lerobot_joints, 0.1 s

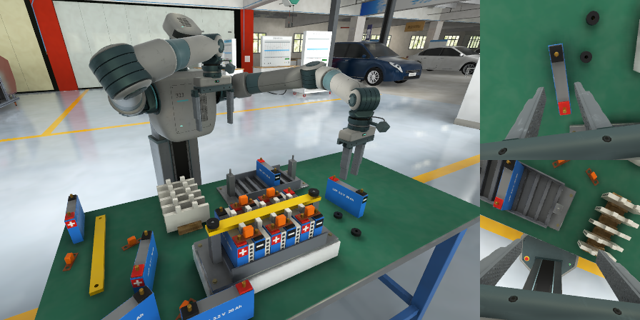R joints 107 20 -72 130 -63 97 -66, 360 -41 298, 0 0 -100, 0 -100 0, 128. L joints 102 28 -110 66 106 -81 25, 753 248 141, 0 1 -100, -17 -98 0, 50. Torso joints 656. Base. Camera 1059 -518 538, -69 59 -42, 65 76 -2
{"right_j1.pos": 107.0, "right_j2.pos": 20.0, "right_j3.pos": -72.3, "right_j4.pos": 129.6, "right_j5.pos": -62.6, "right_j6.pos": 97.2, "right_j7.pos": -66.1, "right_grip.pos": 100, "left_j1.pos": 102.3, "left_j2.pos": 27.8, "left_j3.pos": -110.4, "left_j4.pos": 66.0, "left_j5.pos": 105.6, "left_j6.pos": -81.4, "left_j7.pos": 25.1, "left_grip.pos": 39, "t1.pos": 656.4, "forward.pos": 0.0, "left.pos": 0.0, "turn_left.pos": 0.0}

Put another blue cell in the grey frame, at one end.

{"right_j1.pos": 107.0, "right_j2.pos": 20.0, "right_j3.pos": -72.3, "right_j4.pos": 129.6, "right_j5.pos": -62.6, "right_j6.pos": 97.2, "right_j7.pos": -66.2, "right_grip.pos": 100, "left_j1.pos": 101.5, "left_j2.pos": 27.7, "left_j3.pos": -110.5, "left_j4.pos": 65.9, "left_j5.pos": 105.2, "left_j6.pos": -80.7, "left_j7.pos": 24.6, "left_grip.pos": 39, "t1.pos": 656.3, "forward.pos": 0.0, "left.pos": 0.0, "turn_left.pos": 0.0}
